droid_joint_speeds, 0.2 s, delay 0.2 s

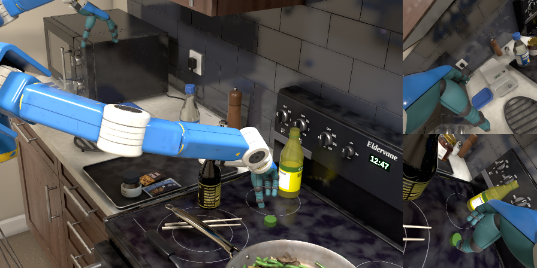R joints 48 81 -65 64 118 -38 -50, 618 -556 73, 7 -15 -99, 90 44 -1, 53, tips 15 13 125, 21 80 125, 4 81 125. L joints 69 66 -37 122 69 -98 64, 528 166 334, 0 0 -100, -100 0 0, 96, tips 15 12 123, 21 -106 124, 4 -106 125. Torso joints 713. Camera -281 -1404 855, 56 70 -44, 79 -61 3

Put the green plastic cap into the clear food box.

[-0.03, -0.02, 0.03, -0.03, 0.02, 0.00, -0.05, 0.45, 0.000, 0.000, 0.000, 0.000, 0.000, 0.000, 0.000, 0.000, 0.000, 0.00, 0.01, 0.01, 0.01, 0.01, -0.01, 0.01, 0.00, 0.000, 0.000, 0.000, 0.000, 0.000, 0.000, 0.000, 0.000, 0.000, 0.000]
